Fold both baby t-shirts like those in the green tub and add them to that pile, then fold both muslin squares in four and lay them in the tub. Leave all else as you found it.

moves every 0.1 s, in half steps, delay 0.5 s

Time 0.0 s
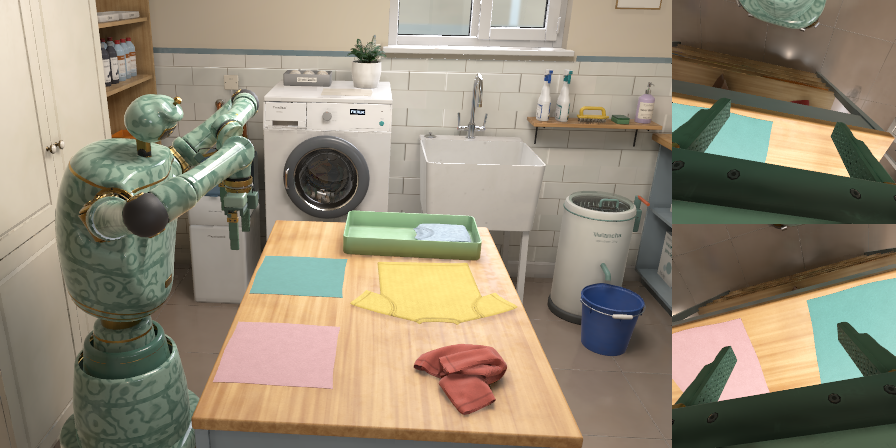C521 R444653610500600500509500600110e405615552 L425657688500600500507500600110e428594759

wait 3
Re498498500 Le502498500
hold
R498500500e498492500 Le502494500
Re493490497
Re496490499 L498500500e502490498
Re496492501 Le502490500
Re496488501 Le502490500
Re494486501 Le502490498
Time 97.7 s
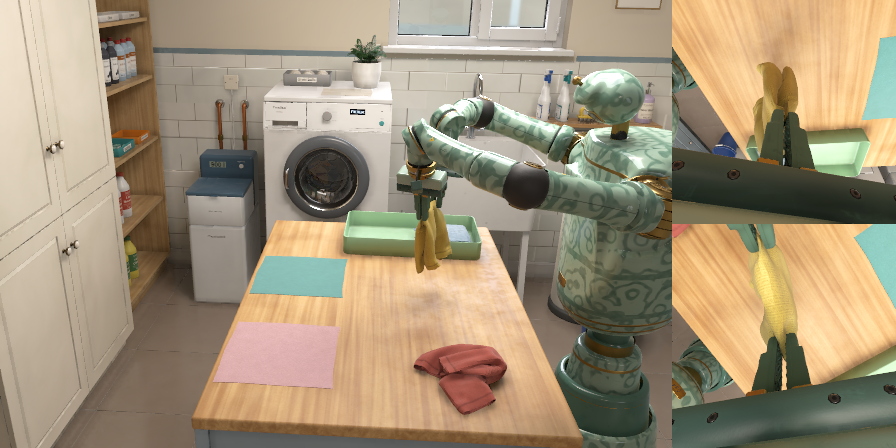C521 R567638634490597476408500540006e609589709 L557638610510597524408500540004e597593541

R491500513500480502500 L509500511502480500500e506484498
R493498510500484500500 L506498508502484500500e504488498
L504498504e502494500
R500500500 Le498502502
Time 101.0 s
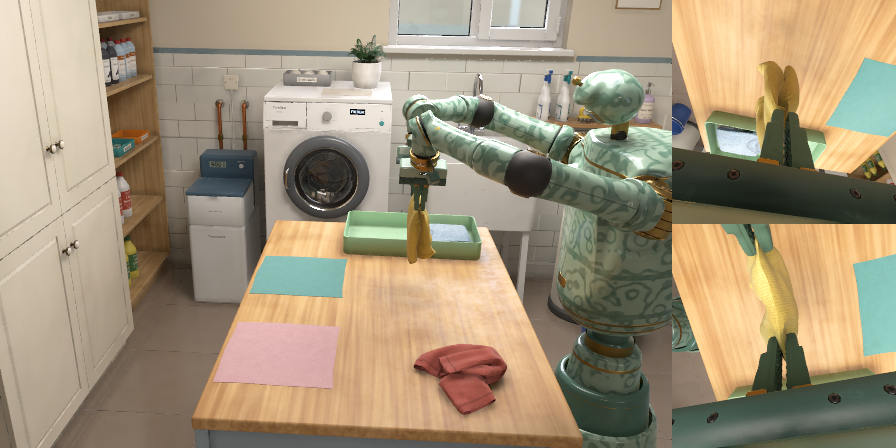C521 R555633642498597474400500507006e608588705 L555634616502597526400500508004e598588545

B500496500
B499489500
R502500504 B499481500
B499473499
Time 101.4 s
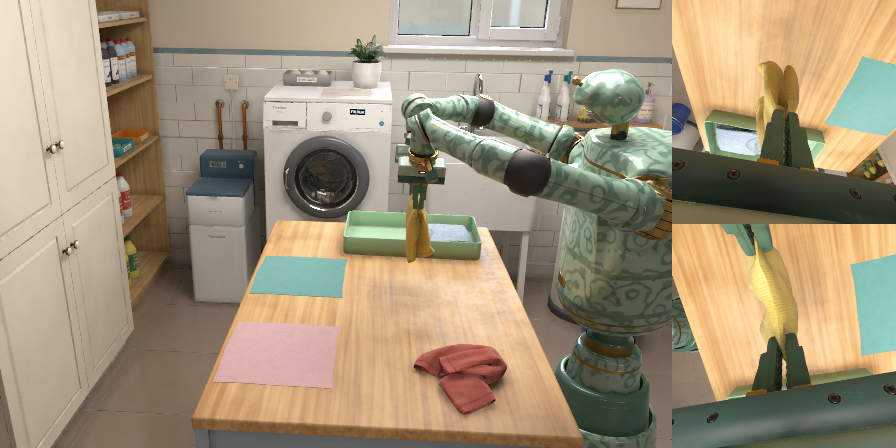C521 R555633642498597474400500507006e608588705 L554634616502597526400500508004e598588545

B498466500
B497460500
B497453500
B497449500
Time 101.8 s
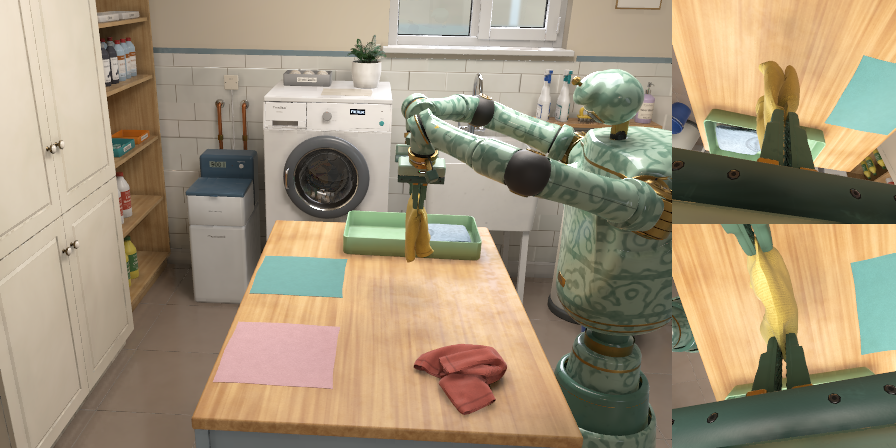C521 R556633646498597474400500507006e609588710 L555634620502596526400500508004e598588549

B497445500
B497444500
B497442500
B496443499
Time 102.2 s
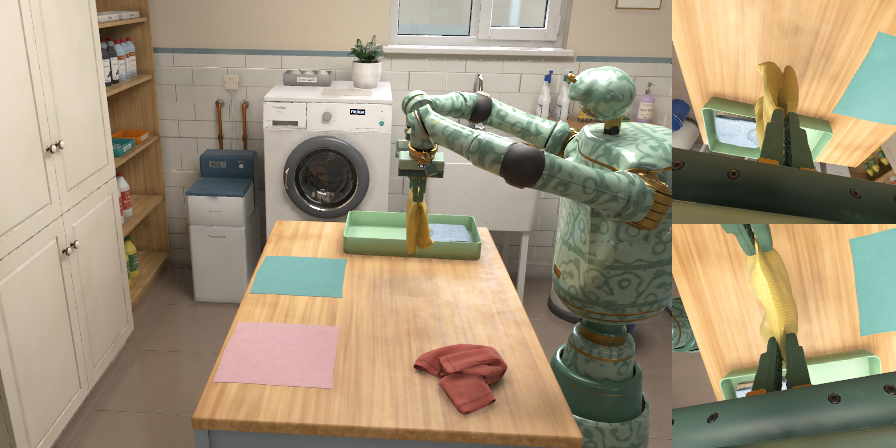C521 R558633661498597474400500507006e611588728 L557634635502597526400500508004e600588567

B496445499
B497448500
B498452500
B498457500
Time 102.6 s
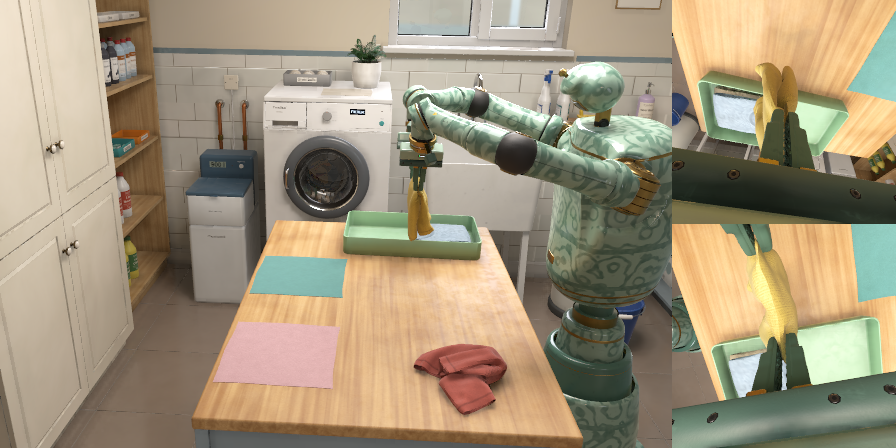C521 R560633685498597474400500507006e614588752 L560634659502597526400500508004e603588591

B498463500
B498470500
B498478500
B499486500
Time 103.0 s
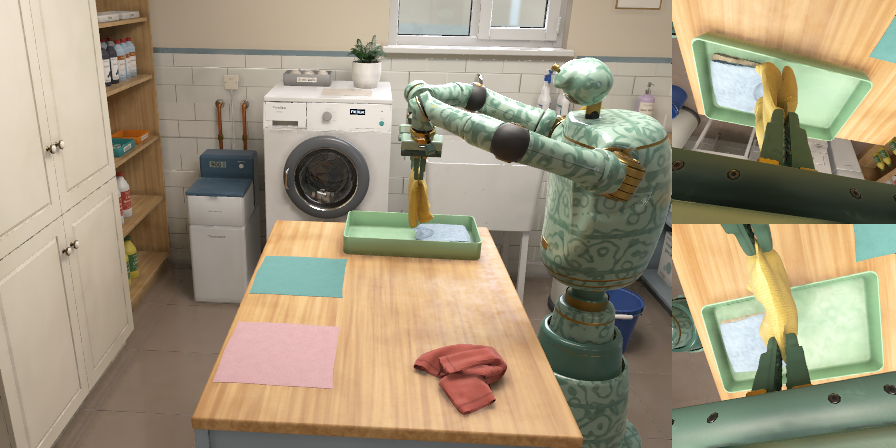C521 R564633712498597474400500507006e617588775 L563634686502597526400500508004e606588615

hold
hold
hold
hold
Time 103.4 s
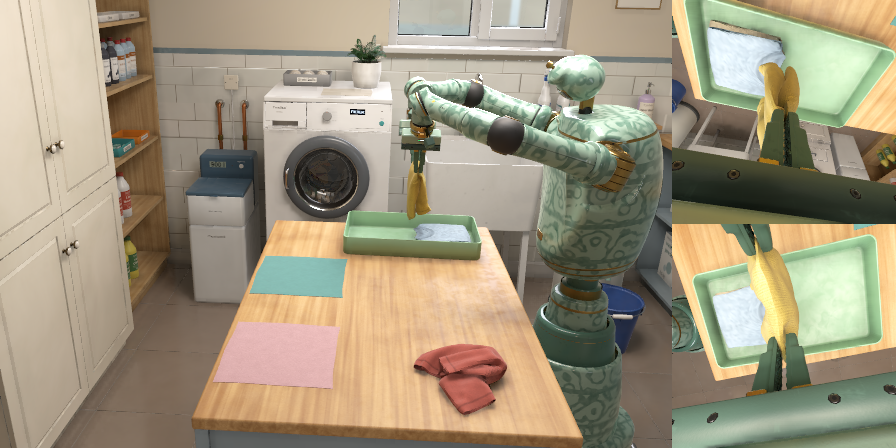C521 R565633725498596474400500507006e619588789 L565634699502597526400500508004e608588628

hold
hold
hold
hold
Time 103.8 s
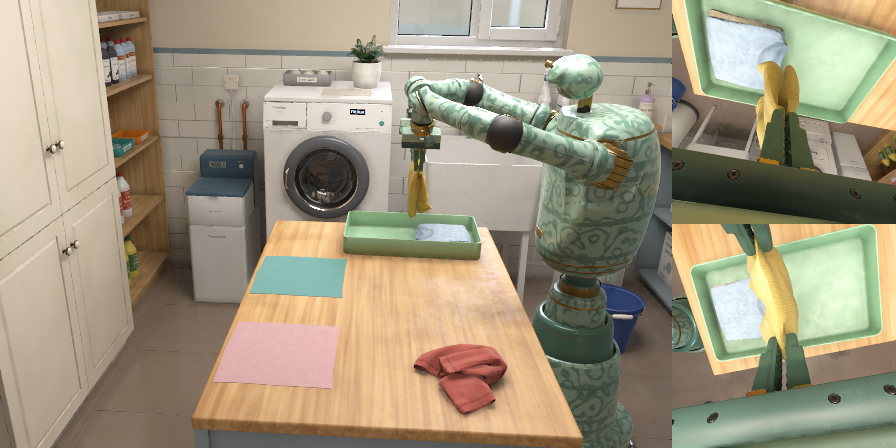C521 R565633726498597474400500507006e619588790 L565634700502597526400500508004e608588630

hold
hold
hold
hold
